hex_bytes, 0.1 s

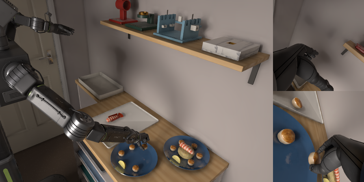R 68 843 844, 42 91 -6, 33 -9 94, 19, tips 13 16 105, 12 59 105, 6 37 56, -8 35 50, -18 34 45. L -410 298 1286, 93 36 8, 13 -11 -99, 81, tips 13 10 103, 18 -89 104, 3 -89 105, -11 -90 102, -24 -88 86. Base. Camera 903, 1 49 87, 100 -3 0

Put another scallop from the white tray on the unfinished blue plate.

8367FB8848117F87F7F1E800800800800800800800800800800800800800800800800800800800800800000800800800800800800800800800800800800800800800800800800
